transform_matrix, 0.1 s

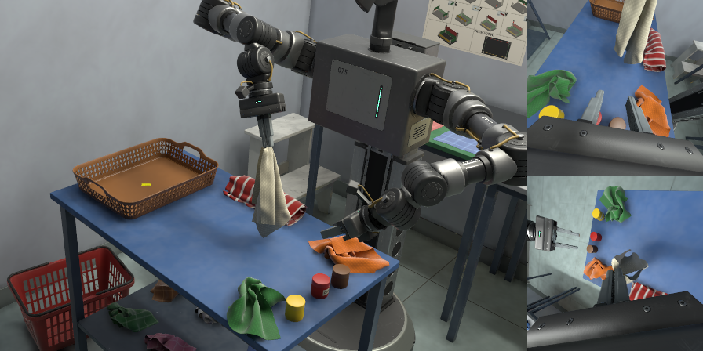R 529 3 307, 16 44 -88, 45 -83 -33, 2. L 551 250 169, 0 -77 -64, -100 1 0, 40. Base. Camera 1591 918 947, -67 -58 -47, -68 73 7
right matrix: 0.880 0.448 0.157 0.529 0.343 -0.830 0.440 0.003 0.328 -0.334 -0.884 0.307; gripper: 0.002
left matrix: -0.004 -1.000 -0.003 0.551 -0.641 0.005 -0.767 0.250 0.767 -0.001 -0.641 0.169; gripper: 0.040
base: 0.000 0.000 0.000

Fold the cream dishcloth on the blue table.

right matrix: 0.881 0.448 0.156 0.529 0.344 -0.830 0.440 0.003 0.326 -0.334 -0.884 0.307; gripper: 0.000
left matrix: -0.004 -1.000 -0.003 0.551 -0.641 0.005 -0.767 0.250 0.767 -0.001 -0.641 0.168
